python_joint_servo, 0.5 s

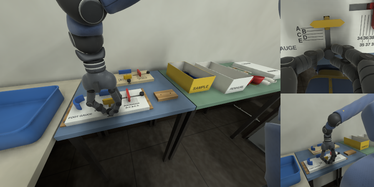R joints 143 13 -103 128 -55 40 -60, 440 95 44, 0 0 -100, 2 -100 0, 13, tips 0 -18 175, 15 18 177, -15 17 177. Torso joints 303. Base. Camera 141 -12 335, 80 -9 -59, -11 -99 0
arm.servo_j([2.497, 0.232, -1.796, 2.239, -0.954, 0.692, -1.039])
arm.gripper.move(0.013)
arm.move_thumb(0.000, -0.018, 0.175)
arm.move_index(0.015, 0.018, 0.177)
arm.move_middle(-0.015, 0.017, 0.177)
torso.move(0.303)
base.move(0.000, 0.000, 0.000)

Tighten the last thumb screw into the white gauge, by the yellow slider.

arm.servo_j([2.446, 0.243, -1.749, 2.234, -1.027, 0.684, -0.085])
arm.gripper.move(0.000)
arm.move_thumb(0.000, -0.002, 0.168)
arm.move_index(0.015, 0.005, 0.172)
arm.move_middle(-0.015, 0.005, 0.172)
torso.move(0.304)
